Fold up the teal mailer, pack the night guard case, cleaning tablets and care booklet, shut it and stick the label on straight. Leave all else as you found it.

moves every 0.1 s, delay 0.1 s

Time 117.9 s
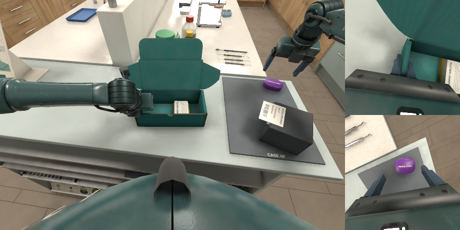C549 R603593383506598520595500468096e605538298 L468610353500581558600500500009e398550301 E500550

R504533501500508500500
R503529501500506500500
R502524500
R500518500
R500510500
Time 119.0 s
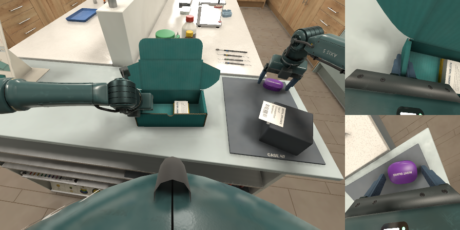C549 R605610383509598519591500458093e603545299 L468610353500581558600500500009e398550301 E500550

hold
R500500501500500500497
hold
R500500500500500500497
hold
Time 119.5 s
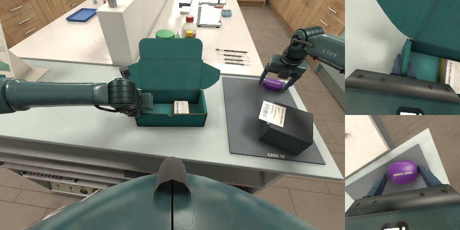C549 R605610383509598519591500458084e603545299 L468610353500581558600500500009e398550301 E500550

R500500500500500500497
hold
R500500500500500500497
hold
R500500500500500500497
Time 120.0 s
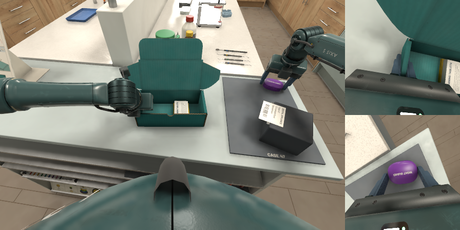C549 R605610383509598519591500458078e603545299 L468610353500581558600500500009e398550301 E500550

hold
R500500500500500500497
hold
R500501500499500500497
hold
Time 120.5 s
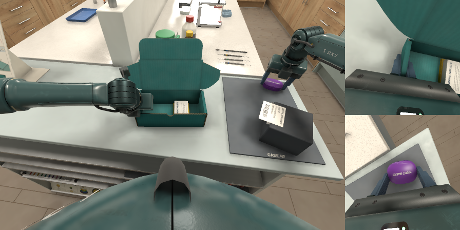C549 R605610383509598519591500458072e603545299 L468610353500581558600500500009e398550301 E500550

R500501501500500500500
hold
R500489500e502491499
R499467499
R493452495500499500500
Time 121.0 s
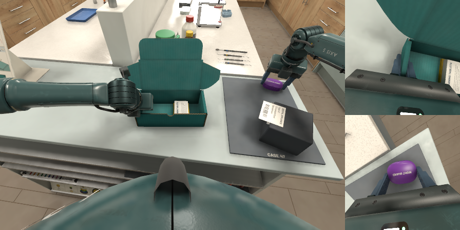C549 R605607383509598519591500458071e603541298 L468611353500581558600500500009e398550301 E500550

R484452489500498500500
R474463482500495500500
R465476476500491500500
R459488471500489500500
R456496469499489500500
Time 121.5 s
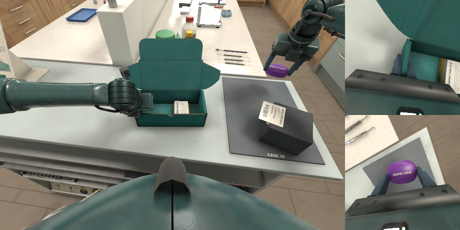C549 R594588376507598520594500465071e610534293 L468611353500581558600500500009e398550301 E500550

R455500469499488500500
R455501470500488500500
R456501469500488500500
R455501469499488501500e500495499
R454500471499490501500
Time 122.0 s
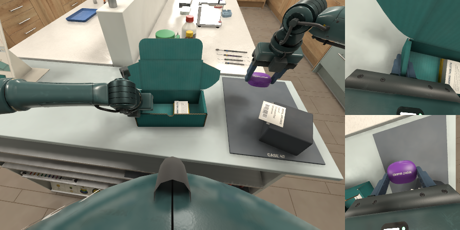C549 R568587358503598521599499488071e614532289 L468610353500581558600500500009e398550301 E500550

R453501473499492500500
R451501477499494500500
R450501482
R448500489
R446500495
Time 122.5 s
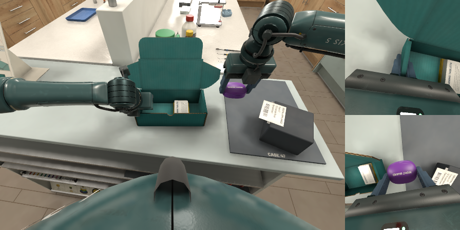C549 R543586346501598521600499499071e604530297 L468610353500581558600500500009e398550301 E500550

R446500500
R447501503
R448505504
R450511504e456501519
R463512503
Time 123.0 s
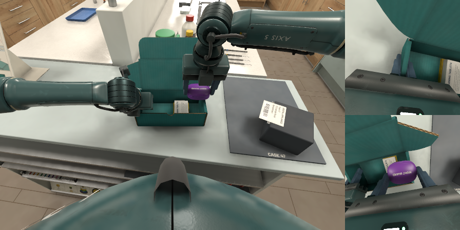C549 R514588347501598520600499499071e581530310 L468610353500581558600500500009e398550301 E500550

R483506502
R497501501
hold
hold
hold
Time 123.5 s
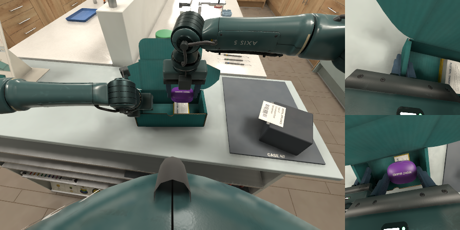C549 R507591348501598521600499499071e577531312 L468610353500581558600500500009e398550301 E500550

hold
hold
R501500500
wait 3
R500514501
R500526501
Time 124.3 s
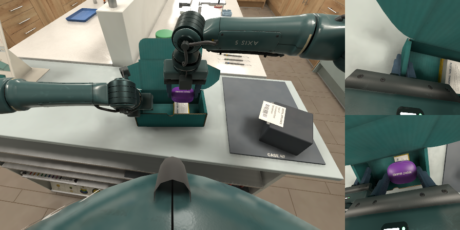C549 R508591348501598521600500499071e578531312 L468610353500581558600500500009e398550301 E500550

R499530501
R499525503
R500521503
R500516504500500501517
R500509502
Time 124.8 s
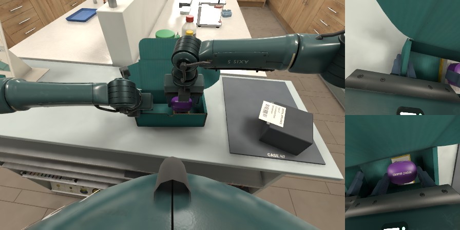C549 R508605349501598521600500499071e576538312 L468610353500581558600500500009e398550301 E500550

R500503501
hold
hold
hold
R500484500
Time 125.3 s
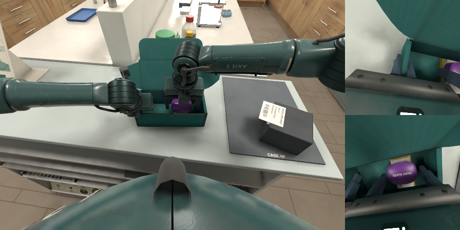C549 R508606349500598521600500499088e576539312 L468610353500581558600500500009e398550301 E500550

R501467499500500500495
R503456496
R506456490499500500495 L498501500
R511464482497503502500 L490501496
R515476476494507505495 L480501492
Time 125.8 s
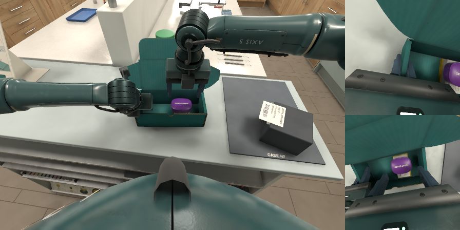C549 R509588346499598520600501498080e579531311 L468610353500581558600500500009e398550301 E500550

R517485479490513510500 L475501490
R518490486486518514495 L475501490
R521492494484521515500 L475502490
R524493500483521516495 L477501490
R524494507484520516500 L484501493
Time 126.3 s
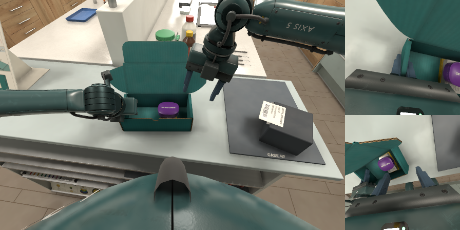C549 R519580338481598502593519468066e594531304 L456610348500581558600500500009e388549293 E500550

R524495514484520516495
R521497520484521515500
R518498523484521515495
R512500526484520516500
R508502527484520516495
